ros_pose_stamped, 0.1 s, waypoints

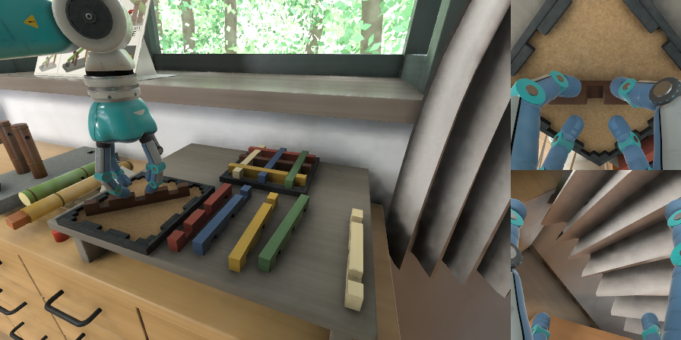R 456 -246 180, 78 18 -59, 20 -98 -4, 126, tips 0 -73 123, 72 0 123, 0 72 123, -72 0 123. L 430 294 135, 0 0 -100, 100 -10 0, 35, tips 0 25 123, 25 0 123, 0 -24 123, -24 0 123. Base. Camera 167 26 316, 86 26 -44, 29 -96 0
right_pose: {position: {x: 0.4563, y: -0.2456, z: 0.1796}, orientation: {x: -0.889, y: -0.079, z: -0.447, w: 0.062}}
right_gripper: {position: 0.1261}
right_thumb: {thumb_x: 0.0000, thumb_y: -0.0726, thumb_z: 0.1232}
right_index: {index_x: 0.0724, index_y: 0.0000, index_z: 0.1233}
right_middle: {middle_x: 0.0000, middle_y: 0.0724, middle_z: 0.1233}
right_ring: {ring_x: -0.0724, ring_y: 0.0000, ring_z: 0.1233}
left_pose: {position: {x: 0.4300, y: 0.2941, z: 0.1348}, orientation: {x: 0.742, y: 0.671, z: 0.001, w: 0.001}}
left_gripper: {position: 0.0352}
left_thumb: {thumb_x: 0.0000, thumb_y: 0.0246, thumb_z: 0.1230}
left_index: {index_x: 0.0249, index_y: 0.0000, index_z: 0.1231}
left_middle: {middle_x: 0.0000, middle_y: -0.0240, middle_z: 0.1227}
left_ring: {ring_x: -0.0243, ring_y: 0.0000, ring_z: 0.1227}
base: {forward: 0.0000, left: 0.0000, turn_left: 0.000}

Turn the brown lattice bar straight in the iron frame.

right_pose: {position: {x: 0.4564, y: -0.2457, z: 0.1794}, orientation: {x: -0.888, y: -0.082, z: -0.448, w: 0.060}}
right_thumb: {thumb_x: 0.0000, thumb_y: -0.0725, thumb_z: 0.1232}
right_index: {index_x: 0.0723, index_y: 0.0000, index_z: 0.1233}
right_middle: {middle_x: 0.0000, middle_y: 0.0723, middle_z: 0.1233}
right_ring: {ring_x: -0.0723, ring_y: 0.0000, ring_z: 0.1233}
left_pose: {position: {x: 0.4303, y: 0.2945, z: 0.1178}, orientation: {x: 0.745, y: 0.667, z: 0.001, w: 0.001}}
left_gripper: {position: 0.0265}
left_thumb: {thumb_x: 0.0000, thumb_y: 0.0202, thumb_z: 0.1230}
left_index: {index_x: 0.0204, index_y: 0.0000, index_z: 0.1231}
left_middle: {middle_x: 0.0000, middle_y: -0.0205, middle_z: 0.1227}
left_ring: {ring_x: -0.0208, ring_y: 0.0000, ring_z: 0.1227}
